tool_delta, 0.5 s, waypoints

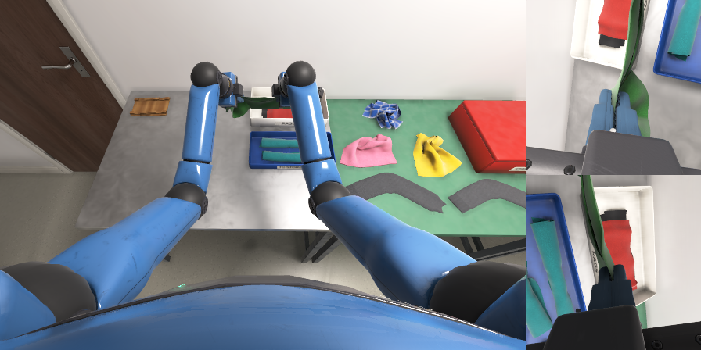R 60 572 635, -14 81 57, -4 -58 81, 3. L -83 572 633, 27 79 55, -2 57 -82, 6. Base. Head 0 60. Camera 830, 0 87 50, 100 0 0

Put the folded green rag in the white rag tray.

R502500499500500500497 L498501498500500500494 B526467500
